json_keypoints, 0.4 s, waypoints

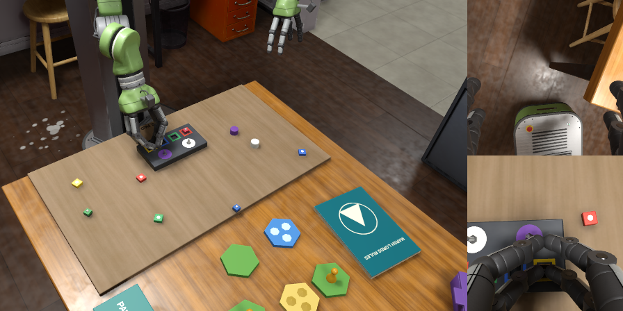R 415 -463 60, 42 -18 -89, -40 -92 0, 0, tips 18 -7 146, 18 6 146, -18 7 147, -18 -9 147. L 520 111 98, 19 -16 -97, -6 -99 15, 126, tips 18 74 147, 18 -74 147, -18 -74 147, -18 74 147. Camera 928 -1076 832, -29 64 -71, 87 49 7
{"right": {"points": [364.0, -440.8, 166.3, 419.0, -453.6, 60.0, 411.1, -471.9, 59.9], "thumb": [18.4, -7.2, 146.3], "index": [18.4, 5.7, 146.4], "middle": [-18.4, 7.0, 147.0], "ring": [-18.4, -9.4, 147.0]}, "left": {"points": [497.5, 130.3, 214.5, 515.3, 38.6, 109.5, 524.6, 182.6, 86.9], "thumb": [18.4, 74.0, 146.6], "index": [18.4, -74.1, 146.5], "middle": [-18.4, -74.1, 146.5], "ring": [-18.4, 74.1, 146.5]}}

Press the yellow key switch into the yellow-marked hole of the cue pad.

{"right": {"points": [354.0, -436.7, 183.9, 409.6, -449.7, 77.9, 401.7, -468.0, 77.8], "thumb": [18.4, -4.9, 145.3], "index": [18.4, 1.7, 144.5], "middle": [-18.4, -0.5, 144.0], "ring": [-18.4, -1.3, 143.9]}, "left": {"points": [496.4, 130.4, 215.6, 514.4, 38.7, 110.7, 523.7, 182.7, 88.1]}}
